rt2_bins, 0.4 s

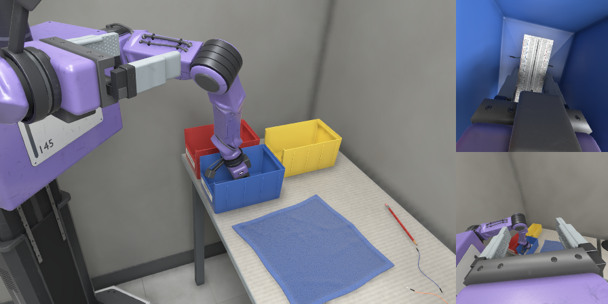R 398 -102 645, 21 98 -7, 98 -21 0, 94. L 367 422 24, 22 22 -95, 71 -71 0, 54. Camera 660 -450 801, -31 76 -57, 92 40 4

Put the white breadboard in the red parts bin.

0 128 128 128 128 128 128 0 127 127 141 128 128 128 137
